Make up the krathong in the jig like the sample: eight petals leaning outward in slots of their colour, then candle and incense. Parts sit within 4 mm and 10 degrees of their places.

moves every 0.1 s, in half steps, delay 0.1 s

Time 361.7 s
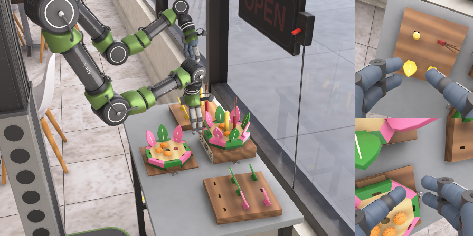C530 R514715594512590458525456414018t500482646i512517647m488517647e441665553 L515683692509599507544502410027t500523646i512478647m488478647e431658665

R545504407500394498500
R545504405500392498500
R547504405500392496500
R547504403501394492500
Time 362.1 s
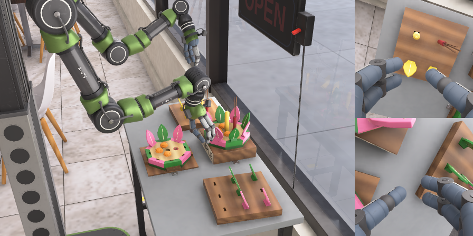C530 R523715578535590473571456445018t500482646i512517647m488517647e438667546 L515683692509599507544502410027t500523646i512478647m488478647e431658665

R549506399499398490500
R552506395497408492500
R552510397494428498500
R547512409496452504500
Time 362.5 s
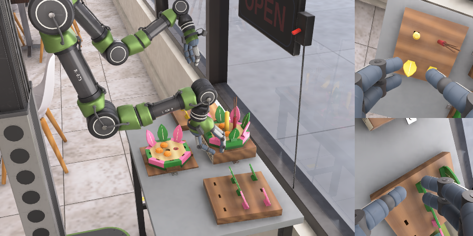C530 R532717561548588499588452494018t500482646i512517647m488517647e437668540 L515683692509599507544502410027t500523646i512478647m488478647e431658665

R535516434495474508500
R523516458497488508500
hold
R503504492
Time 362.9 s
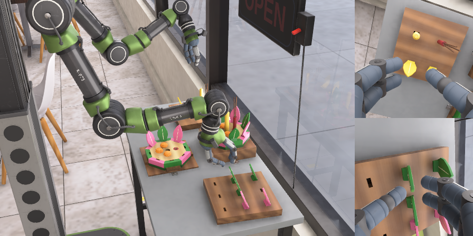C530 R539719549544589508588455514018t500482646i512517647m488517647e443666538 L515683691509599507544502410027t500523646i512478647m488478647e431658665

hold
hold
hold
hold
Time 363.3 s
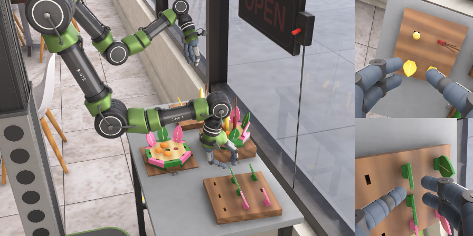C530 R539720548544590508588456515018t500482646i512517647m488517647e444666537 L515683692509599507544502410027t500523646i512478647m488478647e431658665

hold
hold
R498500502
hold
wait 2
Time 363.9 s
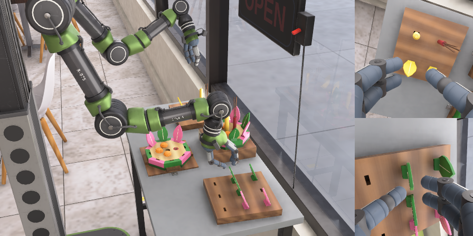C530 R539720548544590508588456515018t500482646i512517647m488517647e444666538 L515683692509599507544502410027t500523646i512478647m488478647e431658665

hold
R502508500
R504518500
R512536503
R516548503500502500500t500504500i500496500m500495500
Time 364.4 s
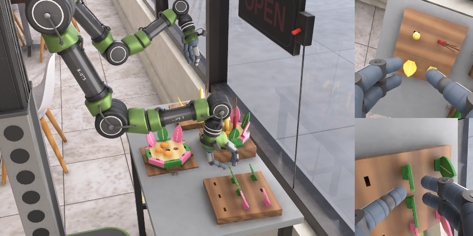C530 R540722548543590508589456515018t500482646i512517647m488517647e445666538 L515683692509599507544502410027t500523646i512478647m488478647e431658665

R516548503t500505500i500495500m500494500
R512538501t500505500i500495500
R506522500t500505500i500495500m500494500
Rt500505500i500495500m500494500
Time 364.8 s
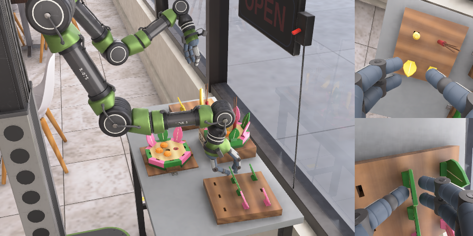C530 R543730549543590507589456514010t500486646i512513647m488512647e448665538 L515683692509599507544502410027t500523646i512478647m488478647e431658665

Rt500505500i500495500m500494500
Rt500505500i500494500m500494500
Rt500502499i500498499m500497499
Rt500506497i500495498m500494497
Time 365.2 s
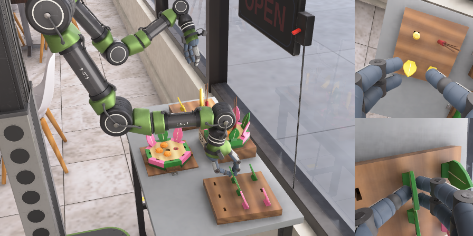C530 R543731549543590507589456514002t500490646i512509647m488508648e449665538 L515683692509599507544502410027t500523646i512478647m488478647e430658665

Rt500510494i500493496m500491495
Rt500512494i500492496m500491495
Ri500491496m500491496
hold
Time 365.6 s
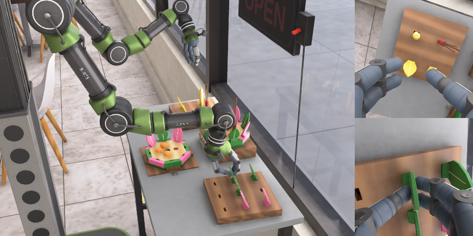C530 R543731549543590507589456514000t500491645i512509647m488507647e449665538 L515683692509599507544502410027t500523646i512478647m488478647e431658665

R498492500
R498480500
R498460500
R496436500
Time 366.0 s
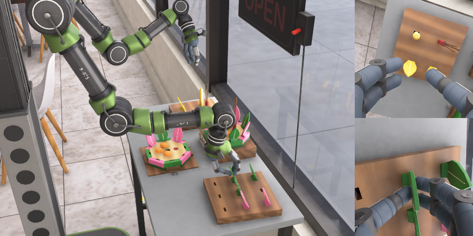C530 R543730549543590507589456514000t500491645i512509647m488508647e449665538 L515683692509599507544502410027t500523646i512478647m488478647e431658665

R479426509500498496500
R452430523501498488500
R417448542503498482500
R383468560505498482500
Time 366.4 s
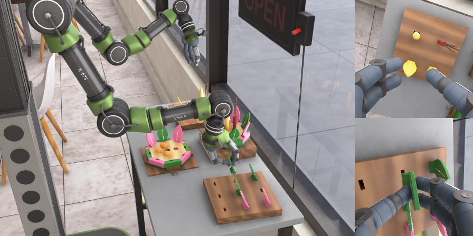C530 R540719550545589508588454515000t500491645i512509647m488508647e444666538 L515683691509599507544502410027t500523646i512478647m488478647e431658665

R362484572505498486500
R352496579507496490500
R350500581506496496500
R350502579506494500500
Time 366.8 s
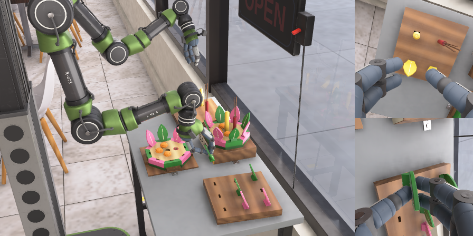C530 R519715562553584510583446515000t500491645i512509647m488508647e422671537 L515683692509599507544502410027t500523646i512478647m488478647e431658665

R350502579506494504500
R350502579504494506500
R352502579501494508500
R354504580499494512500
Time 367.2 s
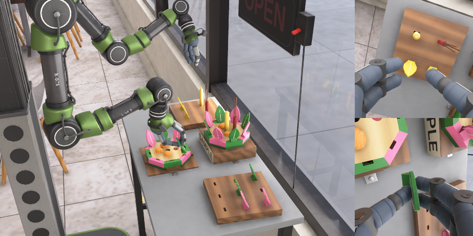C530 R494715576552584514583446515000t500491645i512509647m488508647e405671529 L515683692509599507544502410027t500523646i512478647m488478647e431658665

R364512572497496514500
R383522564493496516500
R414530546491496513500
R448534528
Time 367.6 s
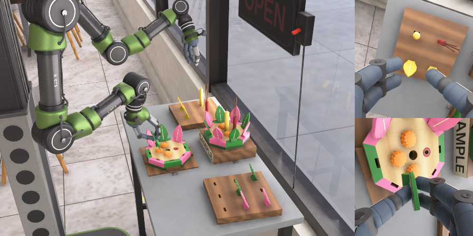C530 R471717589546588513586452519000t500491645i512509647m488508647e402670522 L515683692509599507544502410027t500523646i512478647m488478647e431658665

R475528514496498506500
hold
R496506500
hold
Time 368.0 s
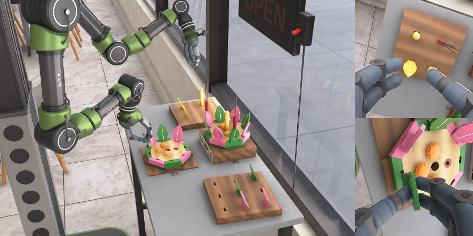C530 R464722593543590511587456521000t500491645i512509647m488508647e405670521 L515683692509599507544502410027t500523646i512478647m488478647e431658665

hold
hold
R498504498502494498500
R496508498502490498500
R496512498502490498500
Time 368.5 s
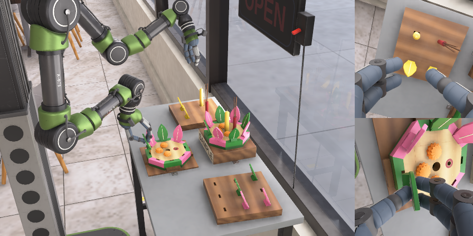C530 R464722593542590511587456522000t500491645i512509647m488508647e404670521 L515683692509599507544502410027t500523646i512478647m488478647e431658665

R496514498
R498514498
R498514498
R498514498
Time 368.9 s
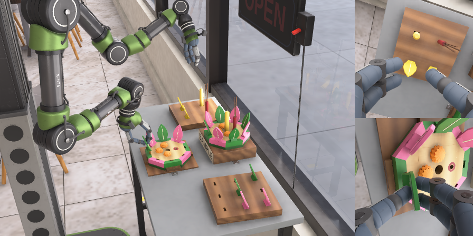C530 R464724593542589514586455525000t500491645i512509647m488508647e404670520 L515683692509599507544502410027t500523646i512478647m488478647e431658665

R498514500
R498514500
R498512500
R498512498
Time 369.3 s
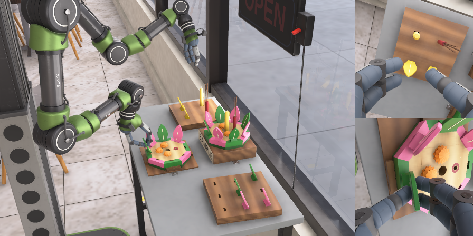C530 R464727593542589514586455525000t500491645i512509647m488508647e404670520 L515683692509599507544502410027t500523646i512478647m488478647e431658665

R498508498
hold
hold
Rt500508497i500492497m500492497
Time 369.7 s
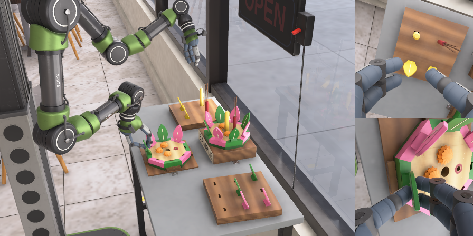C530 R464729593543589514586455525000t500491645i512509647m488508647e404669520 L515683692509599507544502410027t500523646i512478647m488478647e431658665

Rt500503499i500497499m500497499
Rt500499500i500501500m500501500
Rt500498500i500502500m500502500
Rt500497500i500503500m500503500
Rt500496500i500504500m500504500
Rt500493500i500507500m500508500
Rt500495500i500505500m500506500
hold
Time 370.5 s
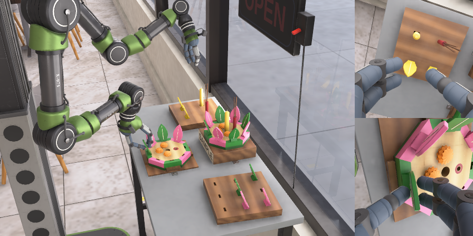C530 R464729593542589514586455525010t500486645i512513647m488513647e404670520 L515683692509599507544502410027t500523646i512478647m488478647e431658665

hold
Rt500499500
R496490498
R490478497
R482454495
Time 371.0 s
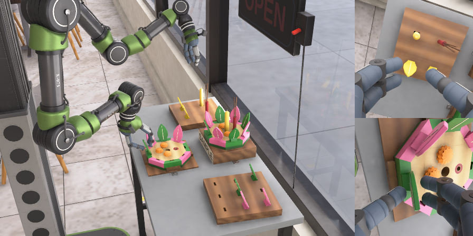C530 R464728593542589514586455525017t500482645i512516647m488517647e404669520 L515683692509599507544502410027t500523646i512478647m488478647e431658665

R477432490
R483422481506500494500
R498428468511502491500
R532450444511506485500
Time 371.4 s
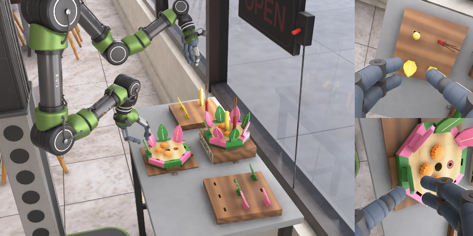C530 R461719592543589515585454525018t500482645i512516647m488517647e402669518 L515683692509599507544502410027t500523646i512478647m488478647e431658665

R568470425507508484500
R599490409499508482500
R615500402491510483500
R624508397483512485500
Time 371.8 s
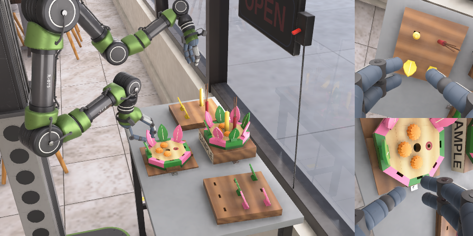C530 R470712581551584517582446520018t500482645i512516647m488517647e394667516 L515683691509599507544502410027t500523646i512478647m488478647e431658665

R628510395479514486500
R628512395477514490500
R628512395474514494500
R628510393474514498500
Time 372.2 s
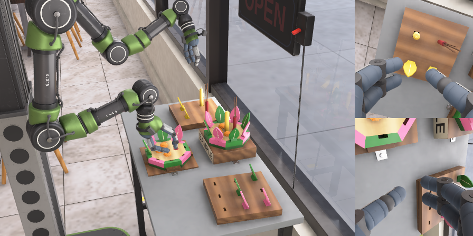C530 R489713565557582507579442520018t500482645i512516647m488517647e396669526 L515683692509599507544502410027t500523646i512478647m488478647e431658665

R630510393474514502500
R632510395473516506500
R632510395475518510500
R630510395479518515500
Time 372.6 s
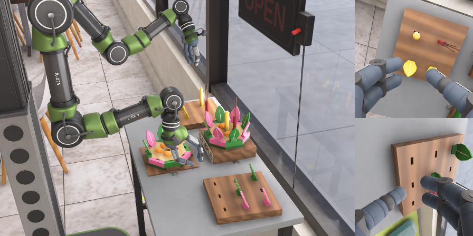C530 R514716545557581489581446522018t500482645i512516647m488517647e413671534 L515683692509599507544502410027t500523646i512478647m488478647e431658665

R626508399483516517500
R613510408489512513500
R594514423
R564516445496502502500
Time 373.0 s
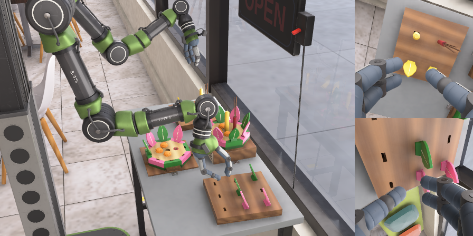C530 R535718527548584476588456519018t500482645i512516647m488517647e438668536 L515683692509599507544502410027t500523646i512478647m488478647e431658665

R539516465
R517512483
hold
hold
